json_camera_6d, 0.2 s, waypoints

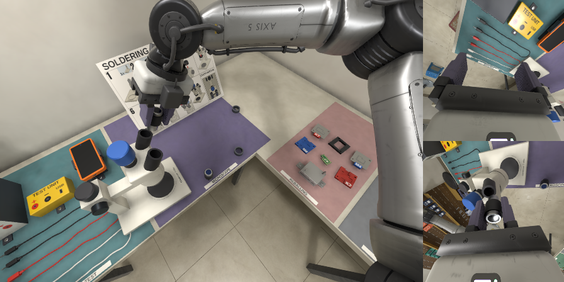R -121 -53 353, -41 68 61, 75 -14 65, 30. L -542 158 281, 0 53 85, 52 -73 45, 94. Base. Camera 576, 0 -53 -85
{"right": {"position": [-0.121, -0.053, 0.353], "rotation": [-0.522, -0.724, 0.450, 0.748, -0.136, 0.650], "gripper": 0.030}, "left": {"position": [-0.542, 0.158, 0.281], "rotation": [-0.855, -0.441, 0.273, 0.519, -0.727, 0.450], "gripper": 0.094}, "base": [0.000, 0.000, 0.000]}

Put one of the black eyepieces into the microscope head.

{"right": {"position": [-0.132, -0.050, 0.355], "rotation": [-0.526, -0.726, 0.443, 0.736, -0.128, 0.665], "gripper": 0.000}, "left": {"position": [-0.542, 0.158, 0.281], "rotation": [-0.854, -0.441, 0.276, 0.521, -0.727, 0.448], "gripper": 0.094}, "base": [0.000, 0.000, 0.000]}
